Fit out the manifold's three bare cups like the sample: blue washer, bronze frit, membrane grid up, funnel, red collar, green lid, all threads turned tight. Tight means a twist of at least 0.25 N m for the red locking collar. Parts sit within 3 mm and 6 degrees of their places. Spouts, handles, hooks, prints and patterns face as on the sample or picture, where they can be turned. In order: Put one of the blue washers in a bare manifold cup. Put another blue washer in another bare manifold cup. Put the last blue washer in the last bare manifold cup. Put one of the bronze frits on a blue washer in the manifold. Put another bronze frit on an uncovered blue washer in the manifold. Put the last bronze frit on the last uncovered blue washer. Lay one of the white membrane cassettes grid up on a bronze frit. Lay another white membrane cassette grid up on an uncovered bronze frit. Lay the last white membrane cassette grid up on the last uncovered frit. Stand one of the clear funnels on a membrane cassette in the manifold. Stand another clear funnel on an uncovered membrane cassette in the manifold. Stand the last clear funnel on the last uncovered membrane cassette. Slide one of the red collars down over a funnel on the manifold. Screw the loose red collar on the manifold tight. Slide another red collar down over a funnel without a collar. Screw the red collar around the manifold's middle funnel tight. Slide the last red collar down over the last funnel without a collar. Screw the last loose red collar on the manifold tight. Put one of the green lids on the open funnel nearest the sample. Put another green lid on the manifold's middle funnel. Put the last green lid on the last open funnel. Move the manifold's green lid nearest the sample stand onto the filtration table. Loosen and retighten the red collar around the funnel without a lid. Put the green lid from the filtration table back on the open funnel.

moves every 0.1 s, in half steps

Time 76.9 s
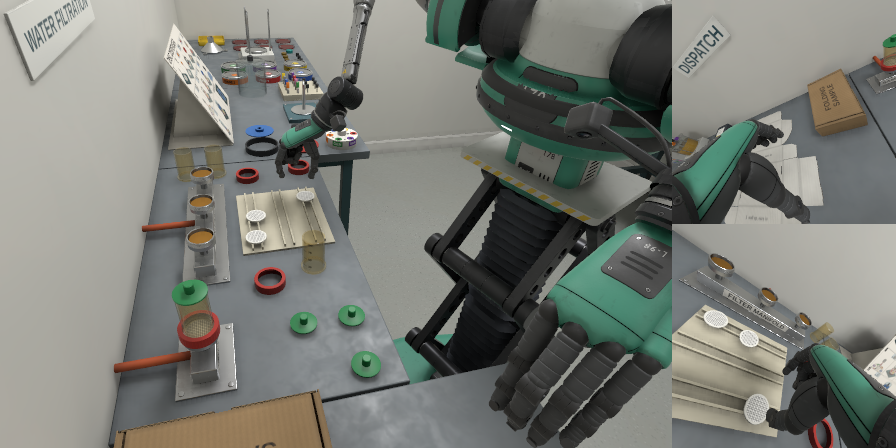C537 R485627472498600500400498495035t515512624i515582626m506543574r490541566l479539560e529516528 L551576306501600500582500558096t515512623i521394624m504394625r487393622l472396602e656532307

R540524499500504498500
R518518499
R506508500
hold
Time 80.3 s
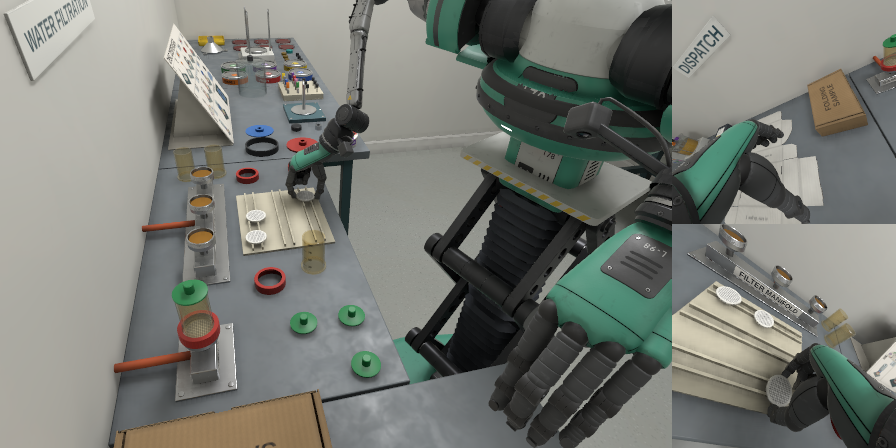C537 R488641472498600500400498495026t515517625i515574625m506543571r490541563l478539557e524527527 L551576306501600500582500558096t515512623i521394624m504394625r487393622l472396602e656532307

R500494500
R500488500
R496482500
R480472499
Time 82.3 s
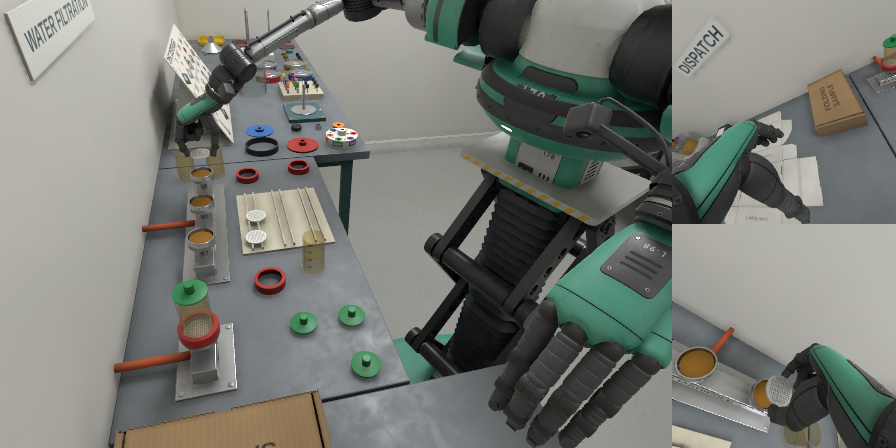C537 R426614471498600500401498486026t515517625i515574625m506543571r490541563l478539557e517536522 L551576306501600500582500558096t515512623i521394624m504394625r487393622l472396602e656532307

hold
hold
hold
R500512502502502500500
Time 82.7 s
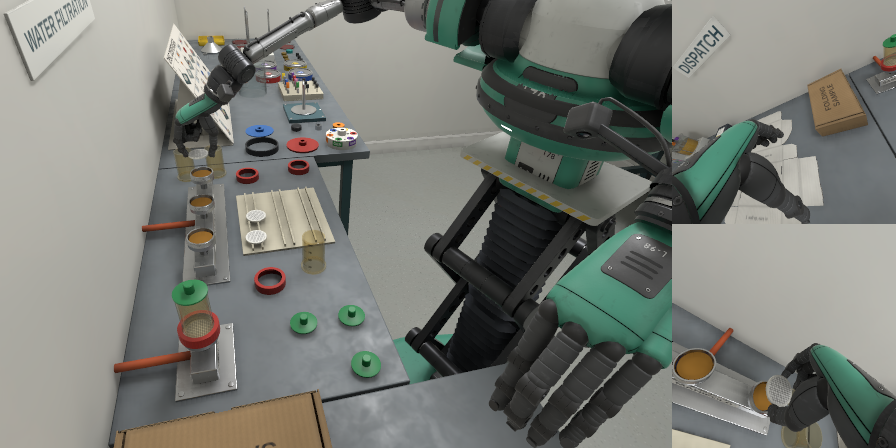C537 R426614471498600500401498486026t515517625i515574625m506543571r490541563l478539557e517537521 L551576306501600500582500558096t515512623i521394624m504394625r487393622l472396602e656532307

R500526502
R500536502500504500500
R500532502500504500500
R500526500
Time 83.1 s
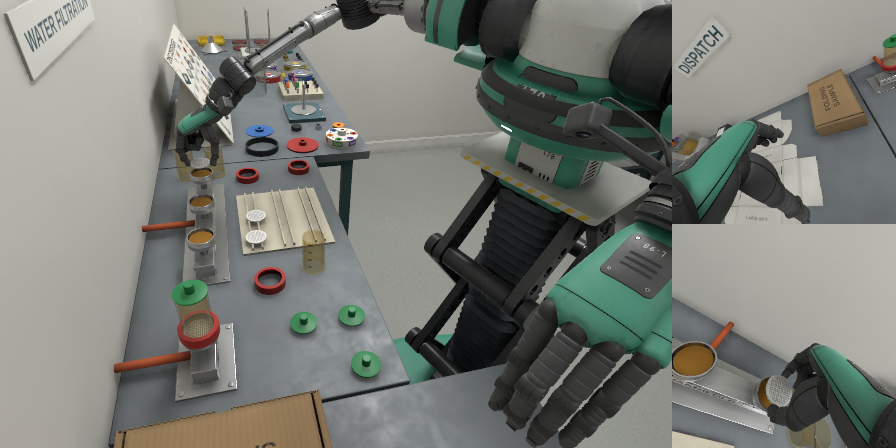C537 R426620471498600500401498488026t515517625i515574625m506543571r490541563l478539557e516540520 L551576306501600500582500558096t515512623i521394624m504394625r487393622l472396602e656532307

R500518502
R500514500
R500510500
hold
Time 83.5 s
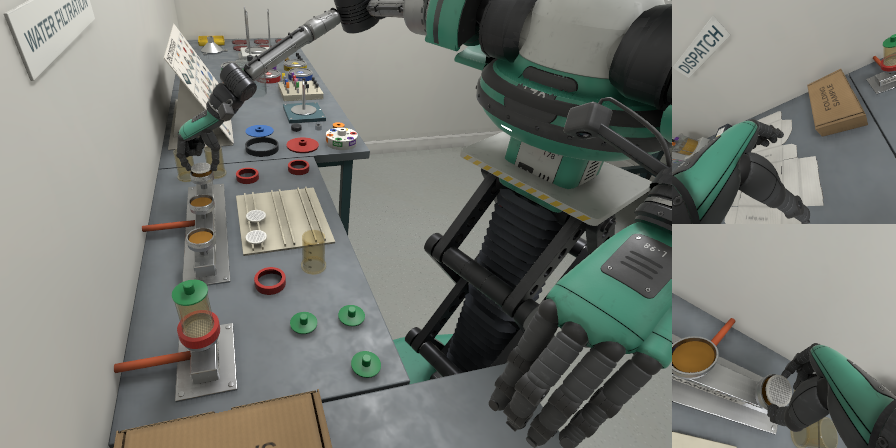C537 R426623471498600500401498488026t515517625i515574625m506543571r490541563l478539557e515542520 L551576306501600500582500558096t515512623i521394624m504394625r487393622l472396602e656532307

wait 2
Rt500502500i500498500
Rt500501500i500499500
Rt500499500i500501500
Rt500498500i500502500
Rt500497500i500503500
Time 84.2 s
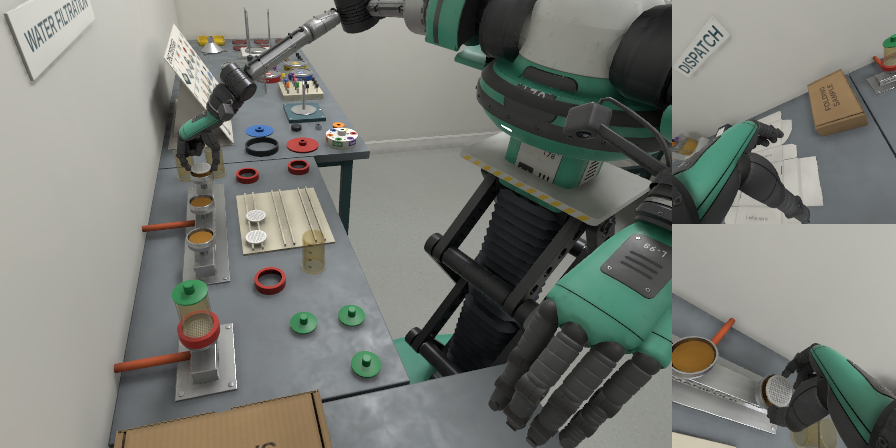C537 R426623471498600500401498488029t515516625i514576625m506543571r490541563l478539557e515542520 L551576306501600500582500558096t515512623i521394624m504394625r487393622l472396602e656532307

Rt500497500i500503500
Ri500503500m500500502r500500501l500500501
Rr500500502l500500502
Rm500500502
Rr500500502
Rm500500501l501500501
hold
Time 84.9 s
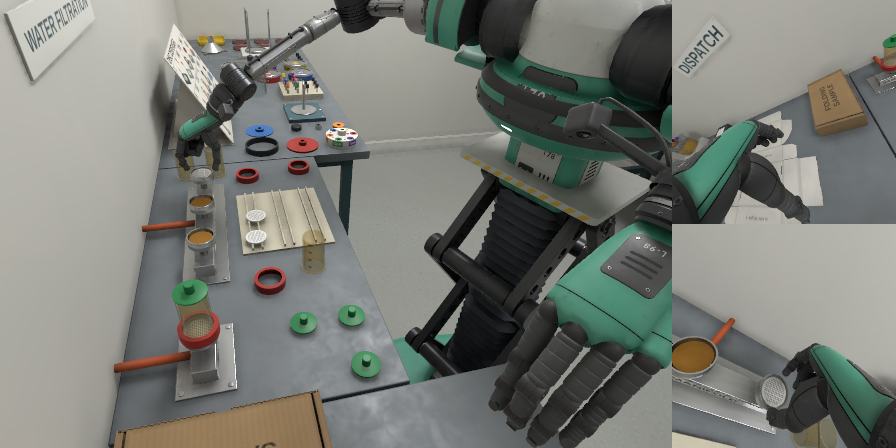C537 R426623471498600500401498488033t515513625i514579625m506543574r490540566l479539559e515542520 L551576306501600500582500558096t515512623i521394624m504394625r487393622l472396602e656532307

hold
R504490498t500498500i500503500
R512482493500498500500
R531480480500496500500
R554488464500492500500
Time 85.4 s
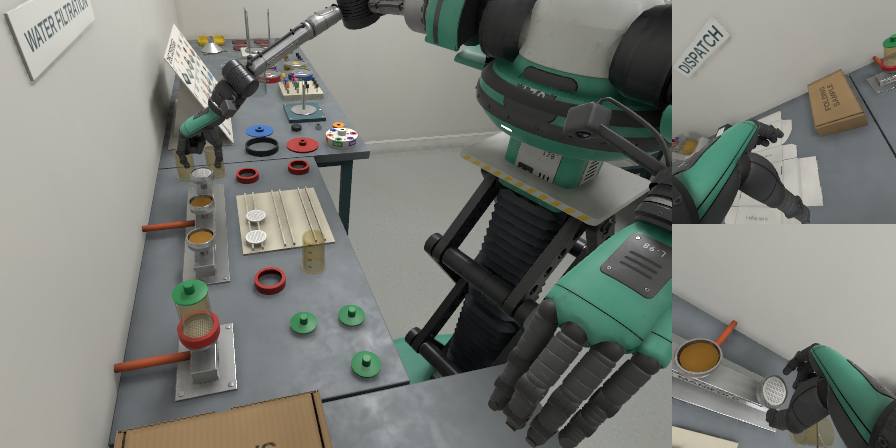C537 R428620470498600500401498487036t515512625i514582625m506543574r490540566l479539560e516539521 L551576306501600500582500558096t515512623i521394624m504394625r487393622l472396602e656532307

R575498451500488500500
R586506442500486500500
R590512440500486498500
R588514440498486498500
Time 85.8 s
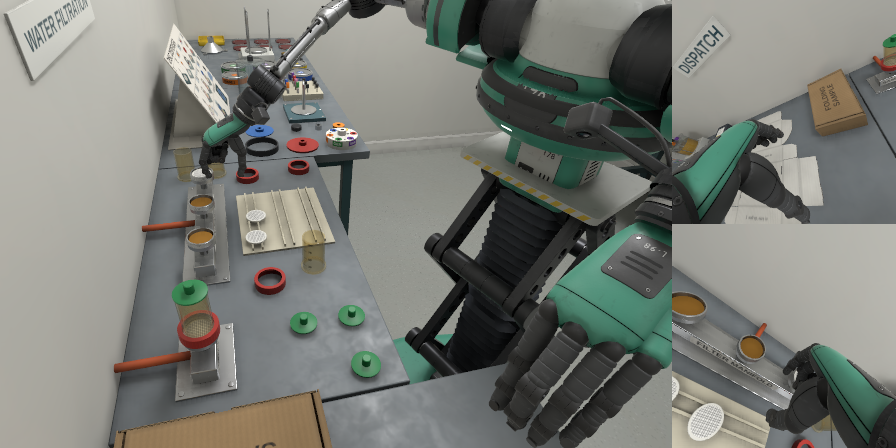C537 R445621459498600500402498478036t515512625i514582625m506543574r490540566l479539560e518533523 L551576306501600500582500558096t515512623i521394624m504394625r487393622l472396602e656532307

R581524445498486498500
R571534451500488500500
R548538467500490500500
R525536482
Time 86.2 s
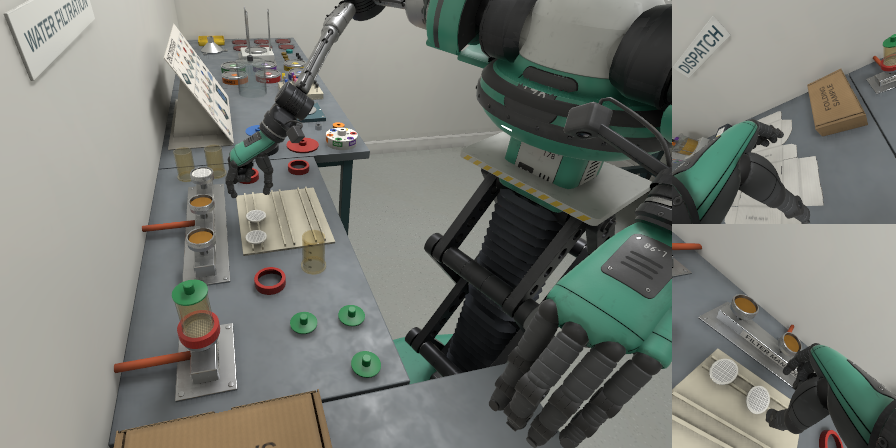C537 R459627449498600500405498470036t515512625i514582625m506543574r490540566l479539560e518535523 L551576306501600500582500558096t515512623i521394624m504394625r487393622l472396602e656532307

R508522495500496498500
hold
R500500502500500500500
hold
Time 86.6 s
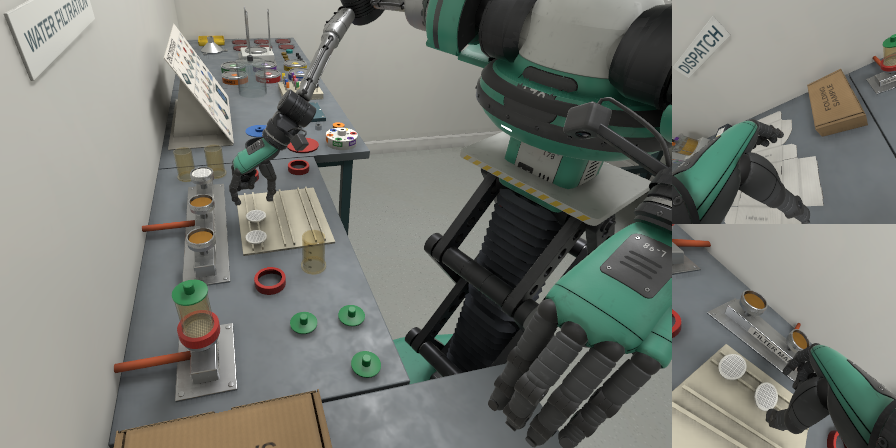C537 R460630449498600500405498469036t515512625i514582625m506543574r490540566l479539560e518537522 L551576306501600500582500558096t515512623i521394624m504394625r487393622l472396602e656532307

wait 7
R500500500
hold
hold
hold
hold
hold
Re502500500
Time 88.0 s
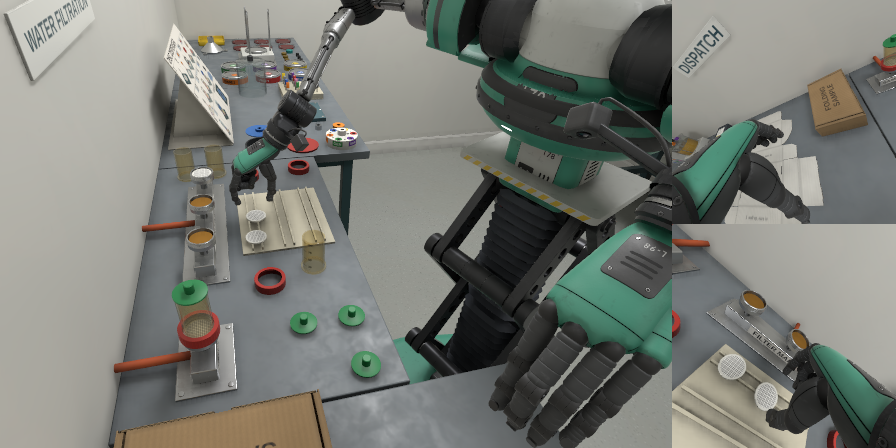C537 R461630449498600500405498469036t515512625i514582625m506543574r490540566l479539560e518537522 L551576306501600500582500558096t515512623i521394624m504394625r487393622l472396602e656532307

Re502500500
Re502500500
Re502500500
R502500500e500502500
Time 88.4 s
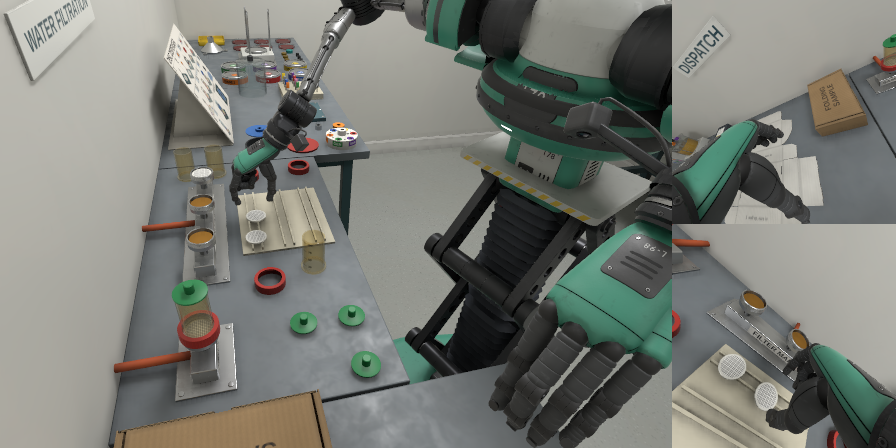C537 R461630449498600500405498469036t515512625i514582625m506543574r490540566l479539560e518537522 L551576306501600500582500558096t515512623i521394624m504394625r487393622l472396602e656532307

R502500498498500500500e502500500
Re500500500
Re500500500
Re500502498
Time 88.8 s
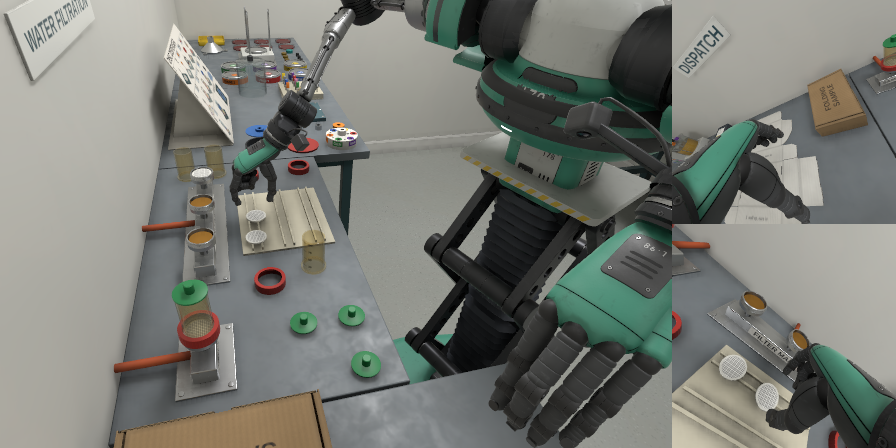C537 R461630449498600499405498469036t515512625i514582625m506543574r490540566l479539560e518537522 L551576306501600500582500558096t515512623i521394624m504394625r487393622l472396602e656532307

Re500502500
Re500500500
Re498500500
Re500498498
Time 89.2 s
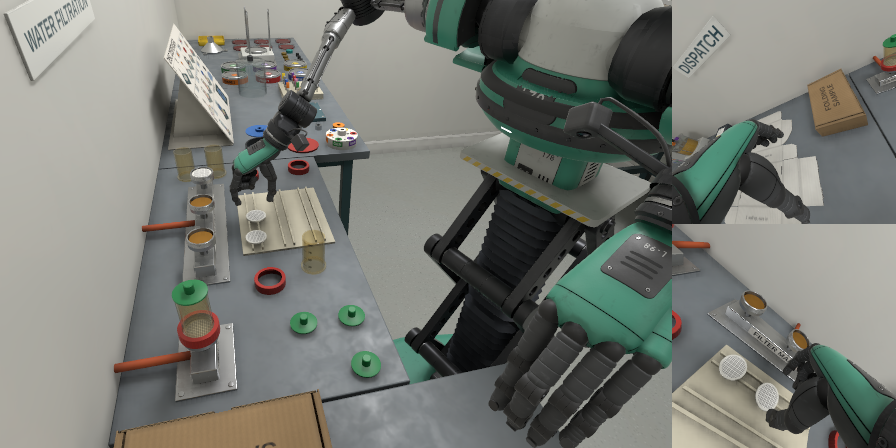C537 R461630449498600499405498469036t515512625i514582625m506543574r490540566l479539560e518537522 L551575306501600500582500558096t515512623i521394624m504394625r487393622l472396602e656532307

hold
hold
R500516500
R500532502502500500500
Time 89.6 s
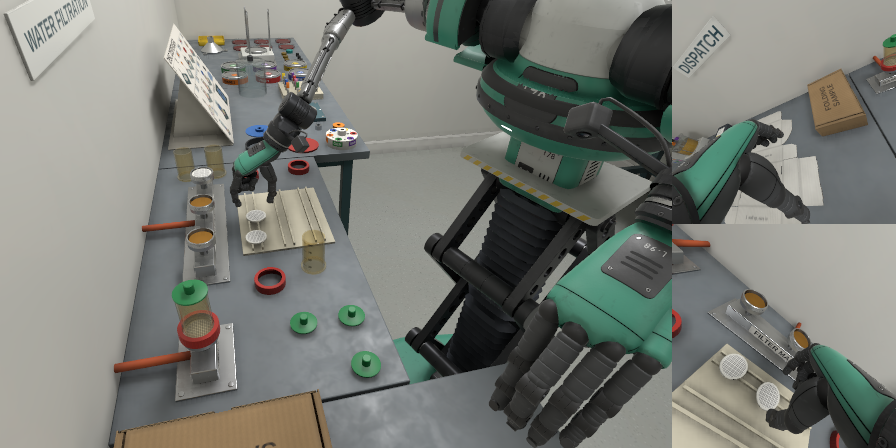C537 R461632449498600499405498469036t515512625i514582625m506543574r490540566l479539560e518538522 L551576306501600500582500558096t515512623i521394624m504394625r487393622l472396602e656532307

R500542502
R500540502
R500532502
R500522502
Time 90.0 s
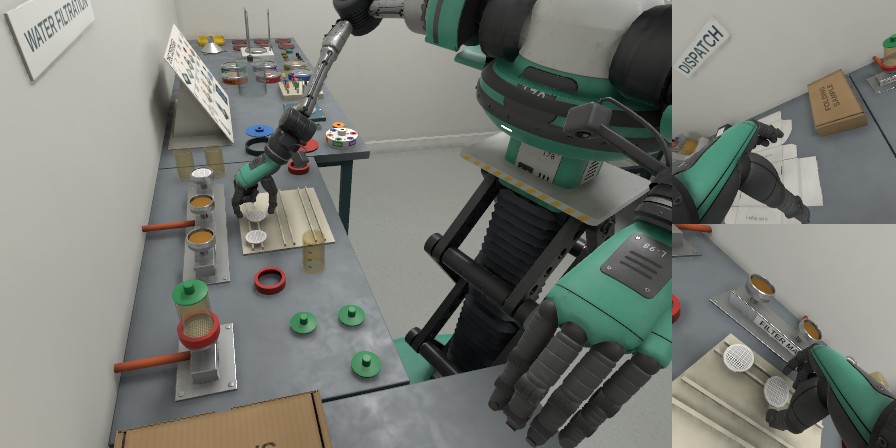C537 R461640449498600500405498469036t515512625i514582625m506543574r490540566l479539560e516543520 L551576306501600500582500558096t515512623i521394624m504394625r487393622l472396602e656532307

R500514500
R500510500
hold
hold
Rt500503500i500497500
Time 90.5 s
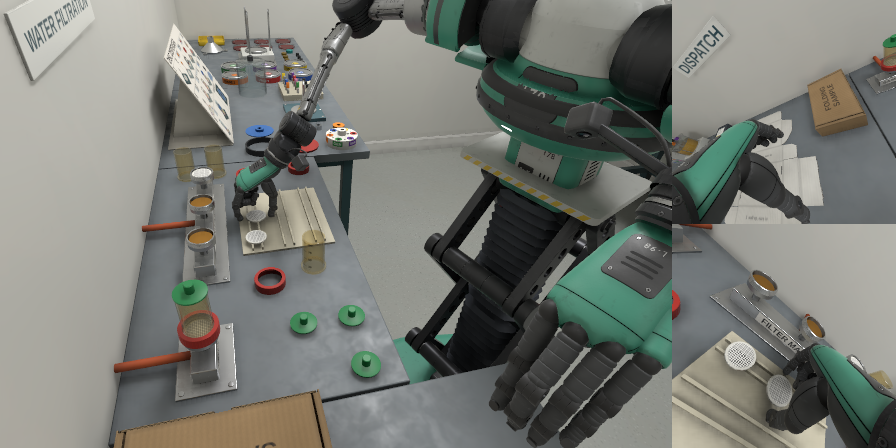C537 R461641449498600500405498469036t515512625i514582625m506543574r490540566l479539560e516544520 L551576306501600500582500558096t515512623i521394624m504394625r487393622l472396602e656532307

Rt500505500i500495500
hold
Ri500495500
Rt500504500i500495500
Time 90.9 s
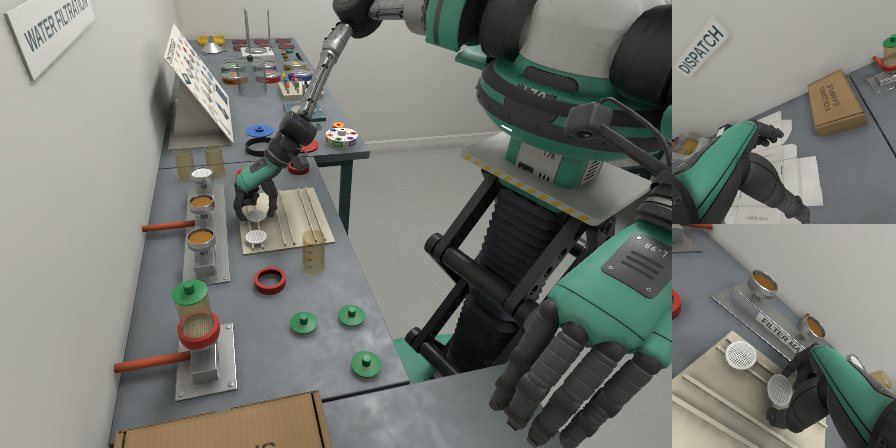C537 R461641449499600500405499469031t515514625i514577625m506543574r490540566l479539560e516544520 L551576306501600500582500558096t515512623i521394624m504394625r487393622l472396602e656532307

Rt500504500
Rt500505500
hold
Rt500506499
Rt501503499i501497500
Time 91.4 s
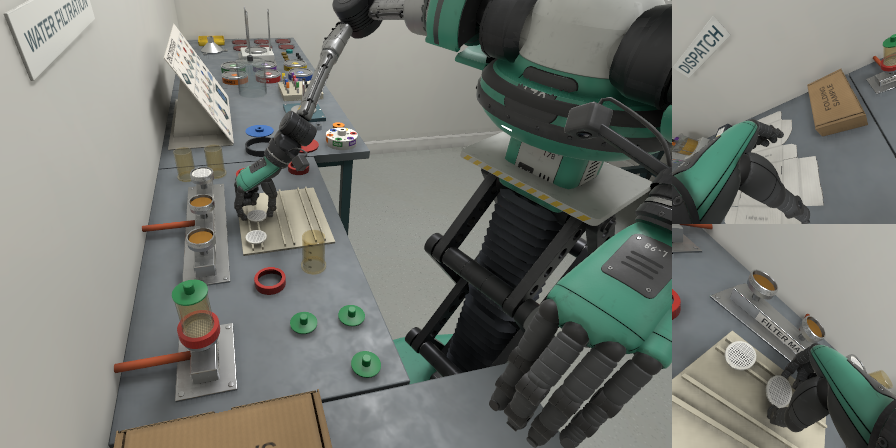C537 R461641449499600500405499469027t515516625i515574625m506543574r490540566l479539560e516544520 L551576306501600500582500558096t515512623i521394624m504394625r487393622l472396602e656532307

Rt501503499i501496499m500501499r500500499l500500499
Rm500500498r500500498l500500498
Rt500503500m500500497r500500497
Ri500497500l500501498
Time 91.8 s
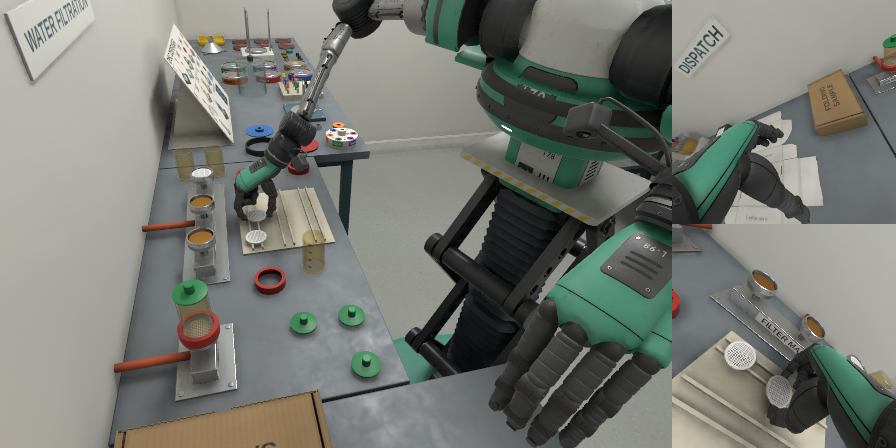C537 R461641449498600500405498469027t515516624i515573625m506543571r490540563l479539558e516544520 L551576306501600500582500558096t515512623i521394624m504394625r487393622l472396602e656532307

hold
hold
hold
R500502500
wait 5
R500500500
R500498500
R500496500
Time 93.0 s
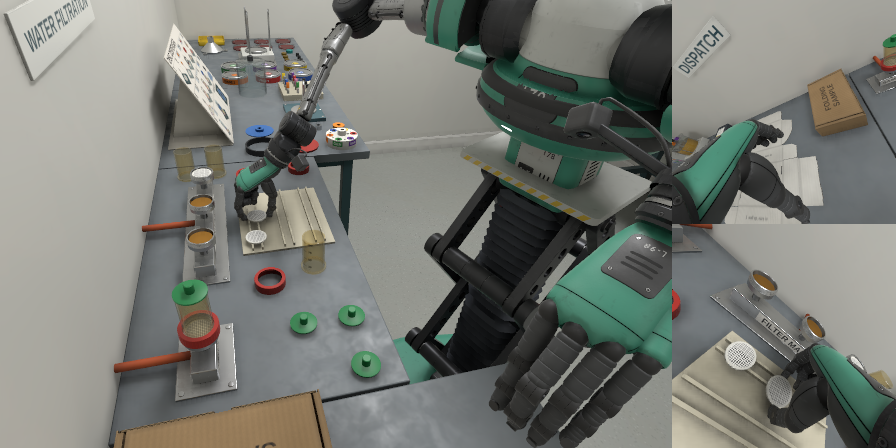C537 R461641449499600500405499469027t514516624i515573625m506543571r490540563l479540557e516544520 L551576306501600500582500558096t515512623i521394624m504394625r487393622l472396602e656532307

R500490500
R500484500
R496466498
R492448497
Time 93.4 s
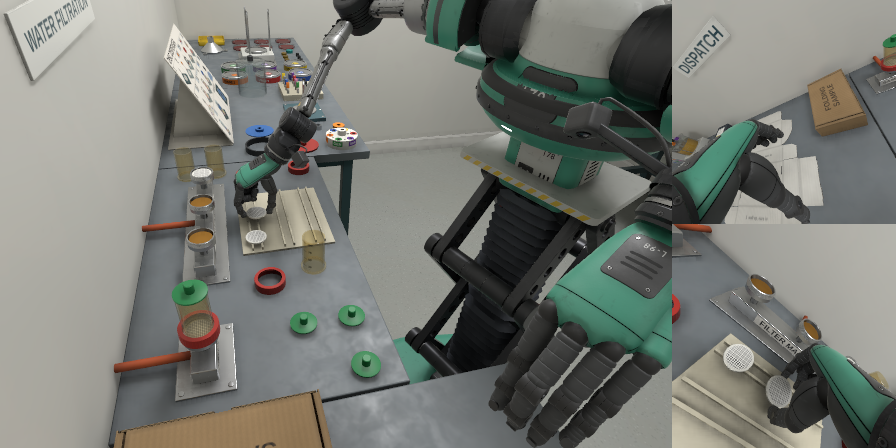C537 R461638449498600500405498469027t514516624i515573625m506543571r490540563l479540557e517542521 L551576306501600500582500558096t515512623i521394624m504394625r487393622l472396602e656532307

R480436493
R465432490
R453436485500502498500
R443442484t501503500
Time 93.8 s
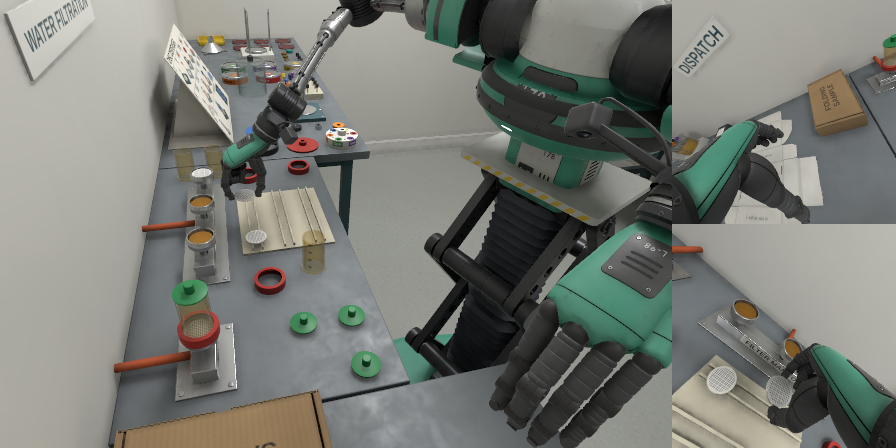C537 R454625447498600500405498469027t515516624i515573625m506543571r490540563l479540557e517538521 L551575306501600500582500558096t515512623i521394624m504394625r487393622l472396602e656532307

R437452480
R433458480
R435464480500502500500
R439468482
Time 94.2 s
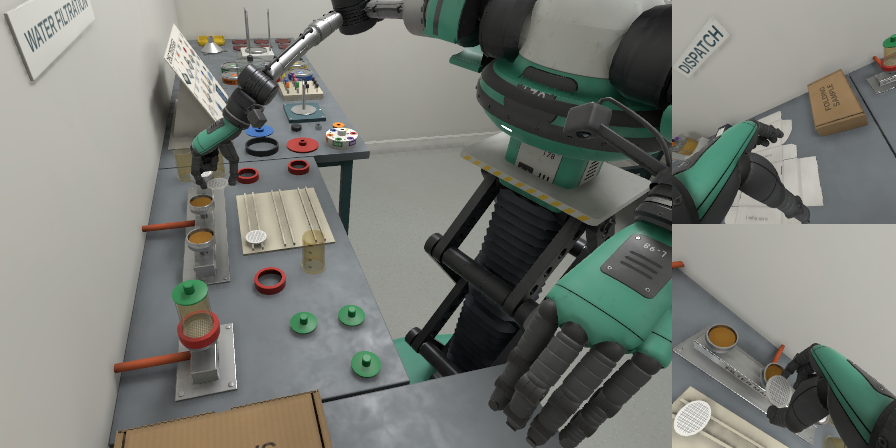C537 R441616443499600500405499470027t515516625i515573625m506543571r490540563l479540557e513543517 L551576306501600500582500558096t515512623i521394624m504394625r487393622l472396602e656532307

R453484485
R467498490
R484504495
hold
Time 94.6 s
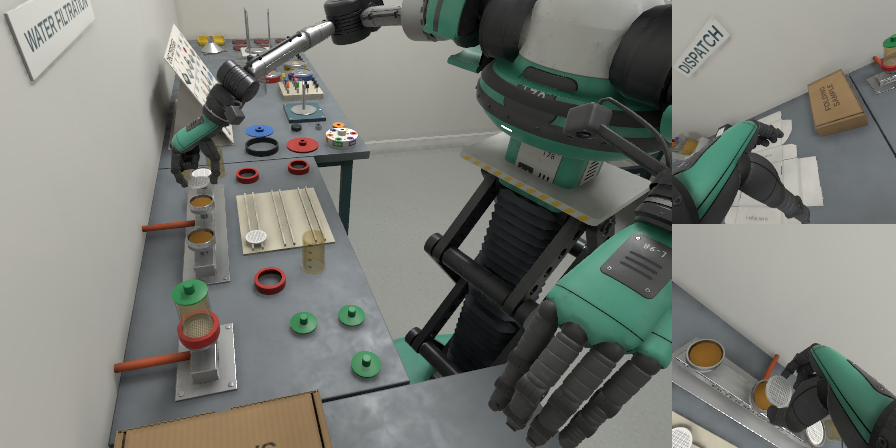C537 R434614440499600500404499470027t515516625i515573625m506543571r490540563l479540557e510548513 L551576306501600500582500558096t515512623i521394624m504394625r487393622l472396602e656532307

hold
hold
R500512500500502502500
R500526500
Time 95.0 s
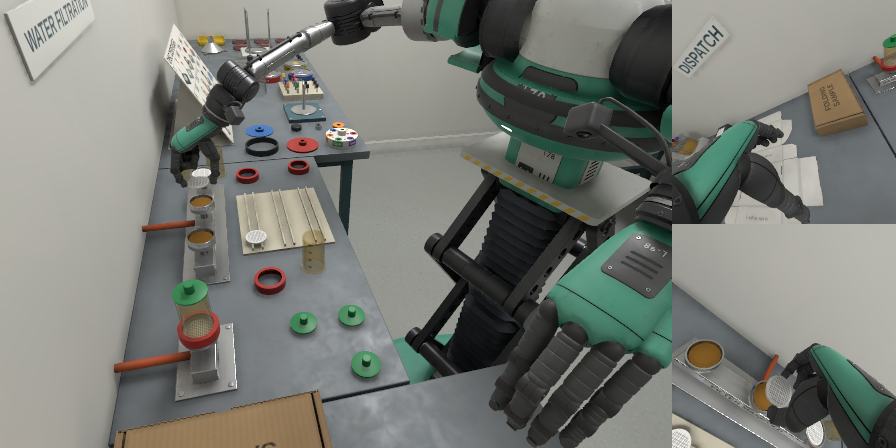C537 R434615440499600500404499471027t515516625i515573625m506543571r490540563l479540557e510548513 L551575306501600500582500558096t515512623i521394624m504394625r487393622l472396602e656532307

R500534502500504502500
R500530502
R500524502
R500518500
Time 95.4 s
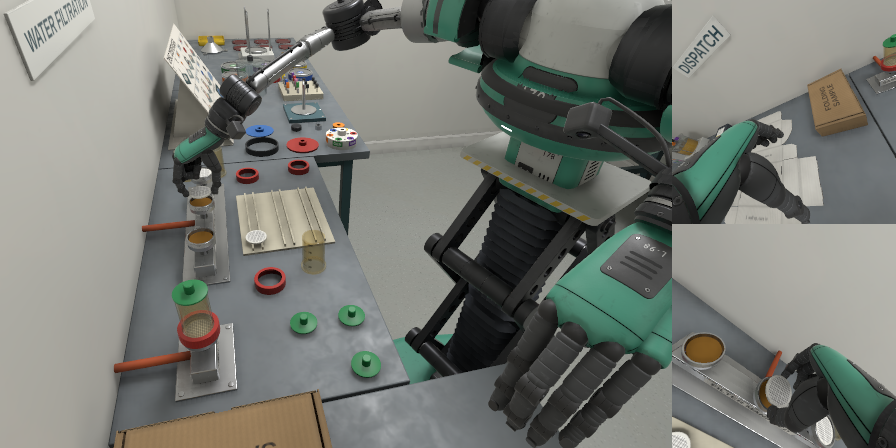C537 R433621441498600500404498473027t515516625i515573625m506543571r490540563l479540557e510550512 L551576306501600500582500558096t515512623i521394624m504394625r487393622l472396602e656532307

R500514500
R500510500
hold
hold
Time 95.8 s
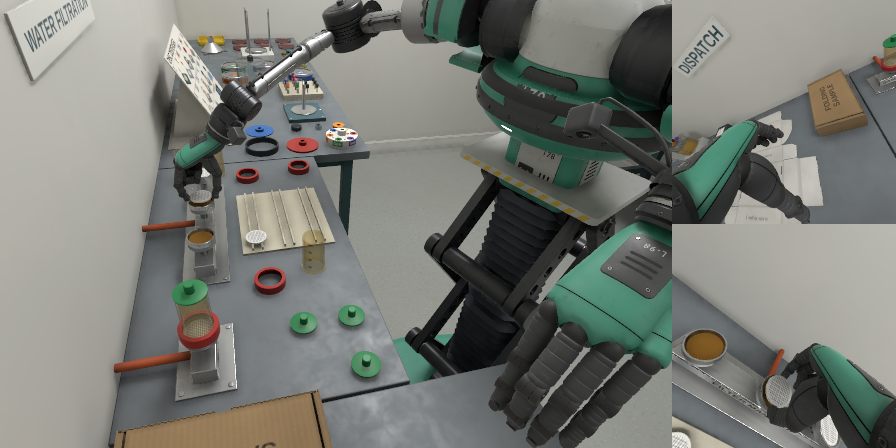C537 R433623441498600500404498473027t515516625i515573625m506543571r490540563l479540557e510551512 L551576306501600500582500558096t515512623i521394624m504394625r487393622l472396602e656532307

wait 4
R500498500
hold
hold
Rt500502500i500498500
Rt500499500i500499500
Ri500501500
Rt500498500i500502500
Rt500498500i500503500
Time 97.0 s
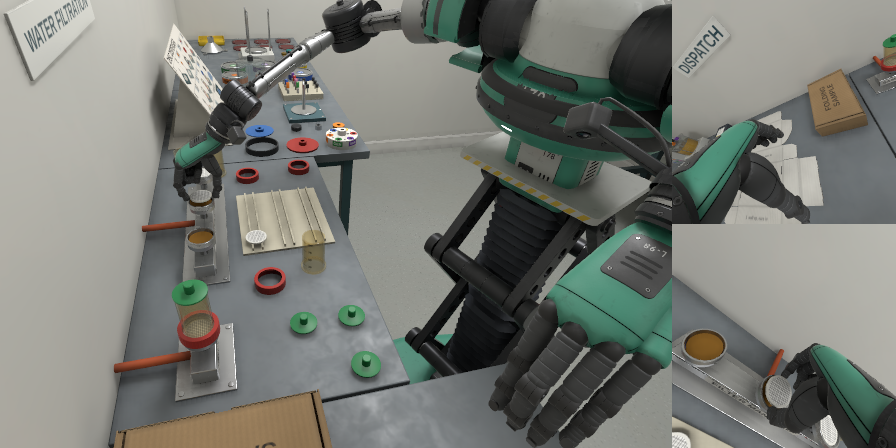C537 R433623441498600500404498473029t515514625i515574626m506543571r490540563l479540557e510551512 L551576306501600500582500558096t515512623i521394624m504394625r487393622l472396602e656532307

Rt500497500i500503500
Rt500499500i500504500m500500502r500500502l500500501
Rt500501500m500500503l500500502
Rr500500502
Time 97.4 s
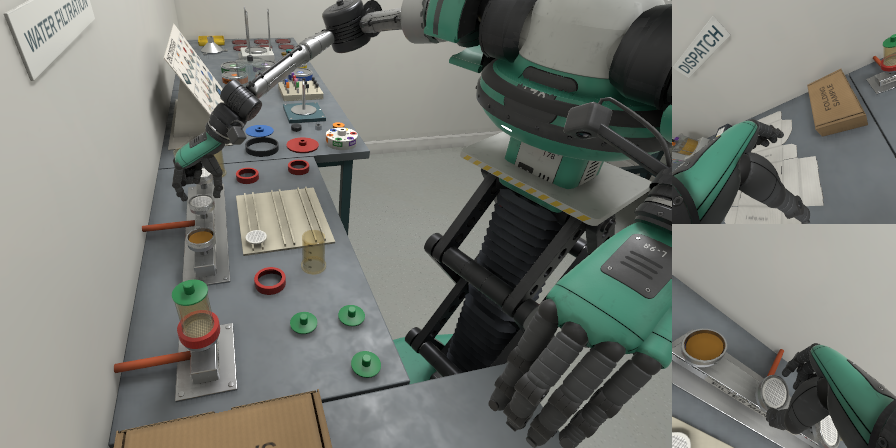C537 R433623441498600500404498473033t515513625i515579626m506543572r490540564l478540558e510551512 L551576306501600500582500558096t515512623i521394624m504394625r487393622l472396602e656532307

Ri500501500r500500502
Rl500499501
Rm500500501
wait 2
R504490498t500498500i500502500l501500500
R510480493498498500500
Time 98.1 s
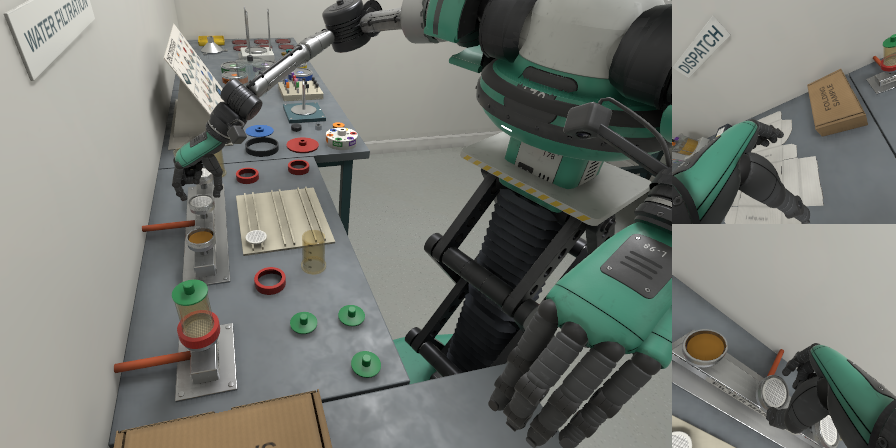C537 R434622440498600500404498473034t515513625i515580626m506543574r490540566l479539559e510551512 L551576306501600500582500558096t515512623i521394624m504394625r487393622l472396602e656532307

R533482480498494500500
R560494466500490500500
R586506458502486500500
R600512460500484498500
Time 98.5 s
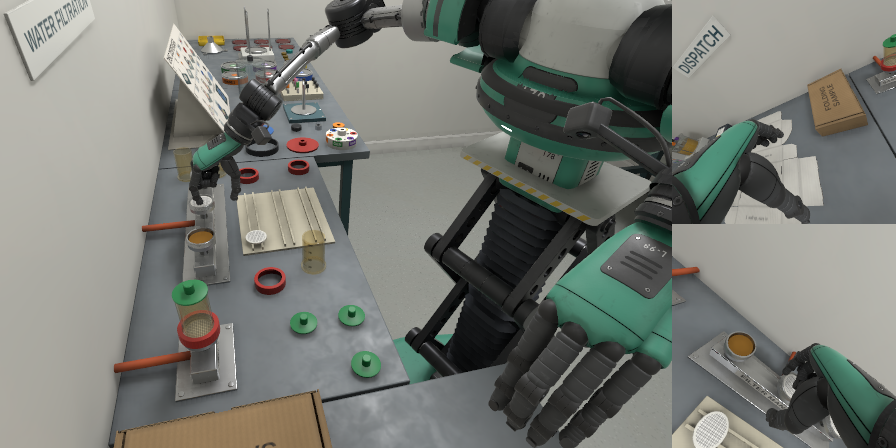C537 R447621434497600499406497465035t515512625i515581626m506543574r490540566l479539559e511549514 L551576306501600500582500558096t515512623i521394624m504394625r487393622l472396602e656532307

R600524468500484498500
R589534476500486498500
R561540484500488500500
R534538492500492500500
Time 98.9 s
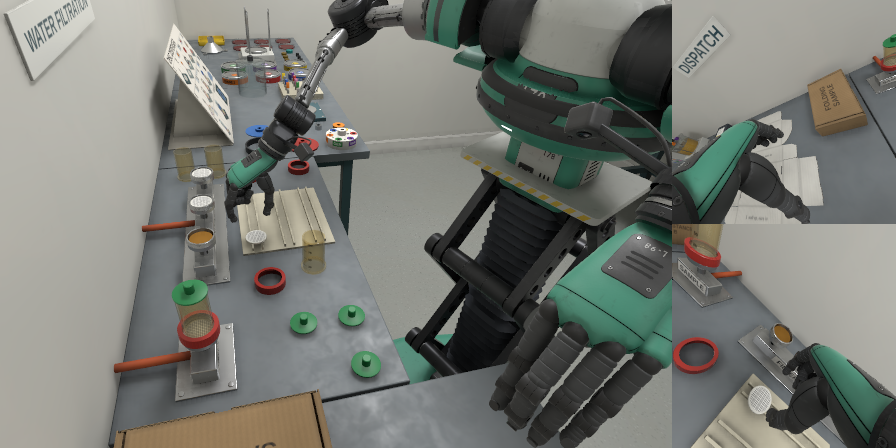C537 R463628430498600499410498457035t515512625i515581626m506543574r490540566l479539559e513548516 L551576306501600500582500558096t515512623i521394624m504394625r487393622l472396602e656532307

R512522495
R502508498500498498500
R500500500
hold
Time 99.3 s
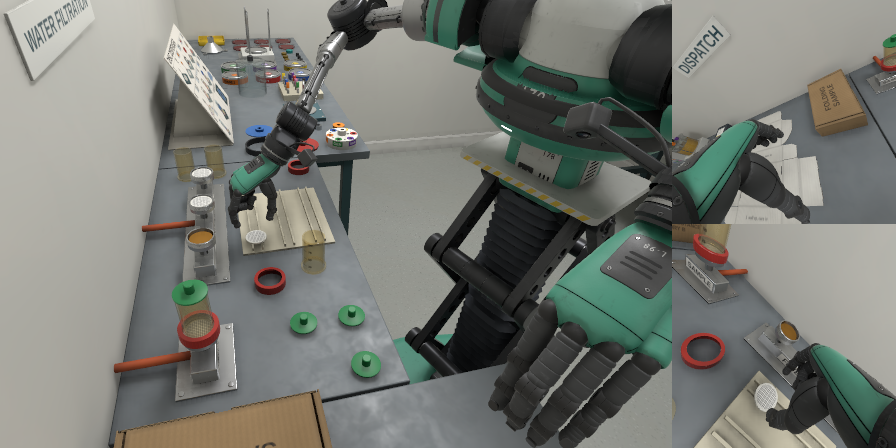C537 R464630429499600499410498456035t515512625i515581626m506543574r490540566l479539559e513550516 L551576306501600500582500558096t515512623i521394624m504394625r487393622l472396602e656532307

hold
hold
Re506512502
R500500498e510520503
Re514526505
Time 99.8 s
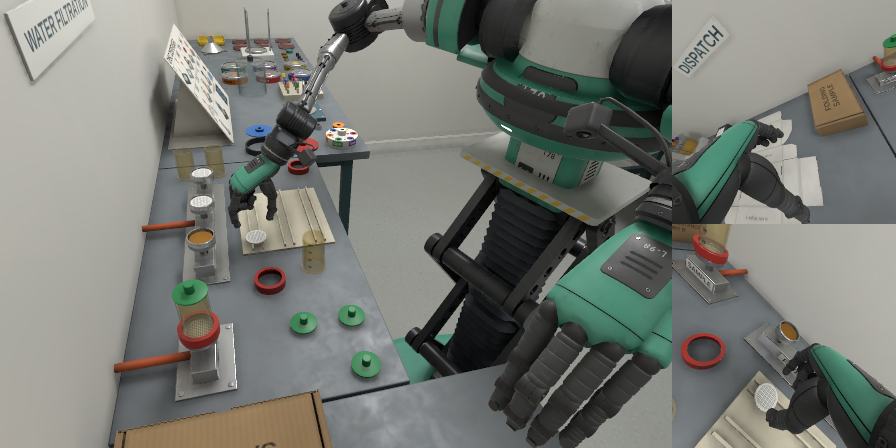C537 R464630429499600499410499456035t515512625i515581626m506543574r490540566l479539559e514552516 L551576306501600500582500558096t515512623i521394624m504394625r487393622l472396602e656531307

Re516528505
Re518532505
Re522538505
R500500498e526546502
